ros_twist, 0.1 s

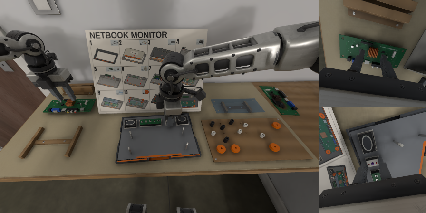R 403 -10 882, 1 0 -100, -99 -15 -1, 29. L 468 406 906, 0 0 -100, 9 -100 0, 41. Base. Head 4 47. Camera 118 5 1255, 68 5 -73, 7 -100 0

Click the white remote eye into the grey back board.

right_twist: {linear: {x: 0.000, y: -0.001, z: 0.040}, angular: {x: 0.00, y: 0.00, z: 0.00}}
right_gripper: {position: 0.019}
left_twist: {linear: {x: 0.000, y: 0.000, z: 0.000}, angular: {x: 0.00, y: 0.00, z: 0.00}}
left_gripper: {position: 0.041}
cmd_vel: {linear: {x: 0.000, y: 0.000}, angular: {z: 0.00}}
head: {pan: 0.00, tilt: 0.00}
